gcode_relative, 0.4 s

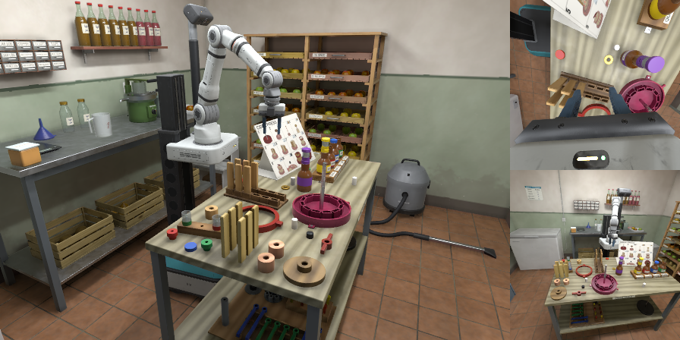R 485 -192 288, 0 1 -100, 99 17 0, 52. Base. Camera 897 -1569 647, -31 88 -35, 94 34 0

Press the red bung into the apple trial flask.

G91 G1 X-41.6 Y-84.5 Z-5.5 A-0.2 B-0.1 C-7.8 S52.3
